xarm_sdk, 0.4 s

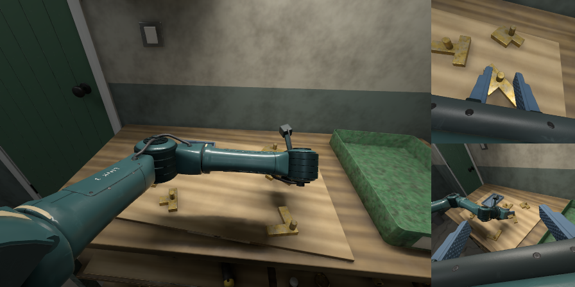R 447 -311 411, 43 85 -30, 89 -46 -4, 110. L 610 30 84, 76 20 -62, 25 -97 0, 35. Base. Head 23 35. Camera 110 35 469, 76 33 -57, 39 -92 0
right.set_servo_cartesian([447.0, -310.6, 410.8, -171.5, -72.6, 54.5])
right.set_gripper_position(850)
left.set_servo_cartesian([610.0, 30.3, 84.1, -179.6, -52.0, 14.1])
left.set_gripper_position(268)
base.move(0.0, 0.0, 0.0)
head.move(23.3, 34.5)

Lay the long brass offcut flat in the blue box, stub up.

right.set_servo_cartesian([447.2, -310.6, 410.5, -171.5, -72.5, 54.4])
left.set_servo_cartesian([626.1, 35.2, 51.7, -179.6, -51.9, 14.1])
left.set_gripper_position(207)
head.move(23.1, 34.5)
